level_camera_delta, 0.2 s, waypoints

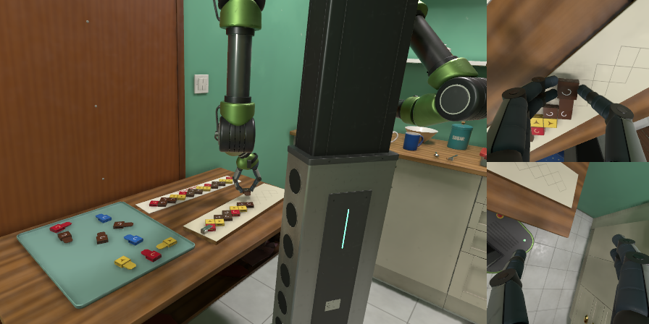R 333 354 1126, -17 83 53, 26 -48 84, 126, tips 0 -75 146, 12 74 147, -12 74 147. L 35 511 1210, 0 100 0, 99 0 16, 28, tips 0 23 145, 12 -23 146, -12 -22 147. Base. Camera 570, 1 31 95, 100 -5 0

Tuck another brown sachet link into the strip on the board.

R500500500500500500500i500500500m500500500 L501520497500501500485t500495499i500504499m500504499 B500500500
